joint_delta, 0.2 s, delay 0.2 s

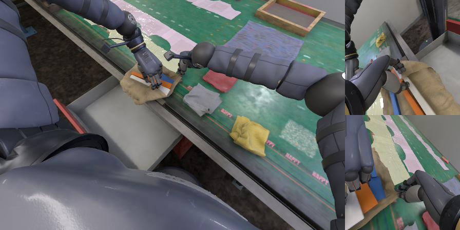R joints 82 3 -97 82 50 -53 68, 559 163 876, -1 16 -99, 89 46 7, 0, tips 14 39 125, 25 48 125, 3 46 125, -10 43 56, -22 42 51. L joints -55 139 19 97 -13 55 62, 445 261 883, 0 0 -100, 39 92 0, 32, tips 15 -23 124, 24 -71 125, 6 -71 125, -10 -40 66, -22 -39 60. Torso joints 655. Base. Head 22 62. Camera 110 24 1347, 43 18 -88, 38 -93 0

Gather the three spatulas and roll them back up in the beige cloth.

Rt503520492i496491496m502493496r500500500l500500500 L499500500501500498499499t500500500i500500500m500501500r500500500l500499500
